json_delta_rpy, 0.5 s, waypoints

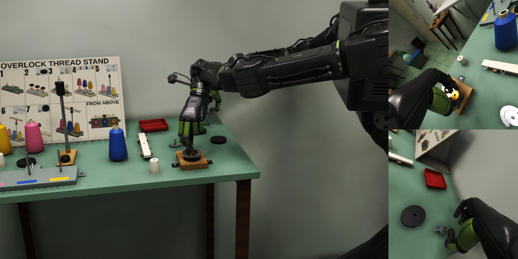R 517 -358 852, 9 -1 -100, 96 -25 9, 17, tips 17 25 107, 18 70 108, 6 44 74, -10 40 66, -22 39 60. L 521 -37 860, 0 0 -100, -16 -99 0, 20, tips 17 -29 124, 24 -63 125, 6 -64 125, -10 -42 56, -22 -42 51. Base. Camera 285 1137 1332, 17 -92 -34, -98 -18 -1

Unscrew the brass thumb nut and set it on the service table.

{"right": {"position": {"x": 0.1, "y": 0.1, "z": 0.0}, "thumb": {"thumb_x": -0.4, "thumb_y": -1.0, "thumb_z": -0.2}, "index": {"index_x": 0.7, "index_y": -0.5, "index_z": -0.7}, "middle": {"middle_x": 0.0, "middle_y": 0.0, "middle_z": -0.7}, "ring": {"ring_x": 0.0, "ring_y": 0.0, "ring_z": 0.1}, "little": {"little_x": 1.0, "little_y": 0.0, "little_z": -0.4}}, "left": {"position": {"x": -1.2, "y": 0.6, "z": -0.6}, "rotation": {"roll": -0.3, "pitch": -0.3, "yaw": -54.1}, "grip": 0.26, "thumb": {"thumb_x": -1.2, "thumb_y": 1.7, "thumb_z": 0.0}, "index": {"index_x": 0.0, "index_y": -3.8, "index_z": 0.1}, "middle": {"middle_x": 0.0, "middle_y": -2.6, "middle_z": 0.0}, "ring": {"ring_x": 0.0, "ring_y": 1.2, "ring_z": 4.2}, "little": {"little_x": 0.5, "little_y": 2.2, "little_z": 3.6}}}
